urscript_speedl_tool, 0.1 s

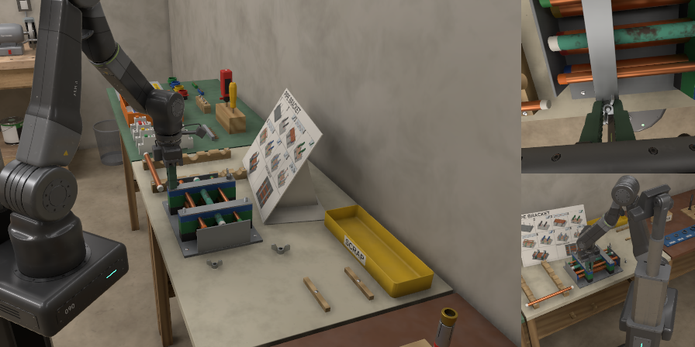R -234 620 1174, 0 100 0, 35 0 -94, 13. Base. Camera 724, 1 45 89, 100 -2 0

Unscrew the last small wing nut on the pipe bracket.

speedl(in_tool([0.000, 0.000, 0.000, 0.00, 0.00, 0.00]), a=5)
rq_move(135)
set_base([0.000, 0.000, 0.00])
